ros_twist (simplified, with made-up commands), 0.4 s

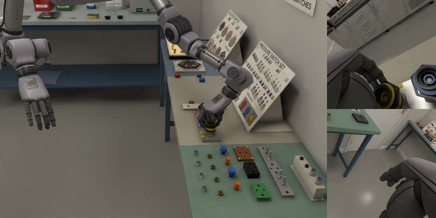R 350 -300 213, 0 0 -100, 100 0 0, 96, tips 15 -12 123, 26 105 124, 5 106 125, -16 106 122, -40 102 103. L 500 299 64, 0 0 -100, 32 95 0, 45, tips 15 -15 124, 23 -75 125, 5 -74 126, -12 -42 56, -28 -40 51. Base. Camera 1361 -521 781, -72 49 -49, 56 83 1

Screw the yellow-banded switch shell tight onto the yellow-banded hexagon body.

right_twist: {linear: {x: 0.000, y: 0.000, z: 0.000}, angular: {x: 0.00, y: 0.00, z: 0.00}}
right_gripper: {position: 0.096}
right_thumb: {thumb_x: 0.000, thumb_y: 0.000, thumb_z: 0.000}
right_index: {index_x: 0.000, index_y: 0.000, index_z: 0.000}
right_middle: {middle_x: 0.000, middle_y: 0.000, middle_z: 0.000}
right_ring: {ring_x: 0.000, ring_y: 0.000, ring_z: 0.000}
right_little: {little_x: 0.000, little_y: 0.000, little_z: 0.000}
left_twist: {linear: {x: 0.001, y: 0.001, z: 0.001}, angular: {x: 0.00, y: 0.00, z: 0.00}}
left_gripper: {position: 0.047}
left_thumb: {thumb_x: -0.004, thumb_y: 0.069, thumb_z: 0.015}
left_index: {index_x: 0.002, index_y: -0.036, index_z: 0.007}
left_middle: {middle_x: 0.000, middle_y: -0.038, middle_z: 0.012}
left_ring: {ring_x: 0.000, ring_y: 0.000, ring_z: 0.000}
left_little: {little_x: 0.000, little_y: 0.000, little_z: 0.000}
cmd_vel: {linear: {x: 0.000, y: 0.000}, angular: {z: 0.000}}
